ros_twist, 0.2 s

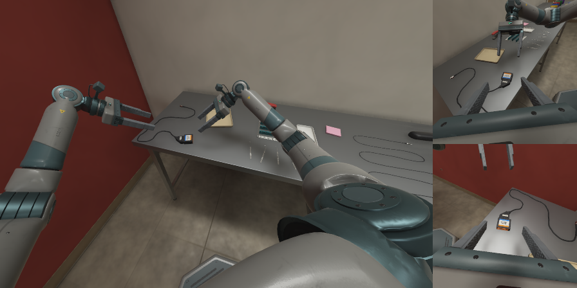R 706 -261 978, 29 70 -65, 92 -38 -1, 101. L 743 -32 1046, -1 -80 -60, -100 3 -2, 91. Camera 129 -40 1431, 62 -34 -70, -48 -88 0

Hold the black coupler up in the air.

right_twist: {linear: {x: 0.032, y: 0.065, z: -0.113}, angular: {x: -0.05, y: 0.02, z: 0.03}}
right_gripper: {position: 0.097}
left_twist: {linear: {x: 0.040, y: -0.046, z: -0.005}, angular: {x: 0.11, y: 0.06, z: -0.06}}
left_gripper: {position: 0.091}
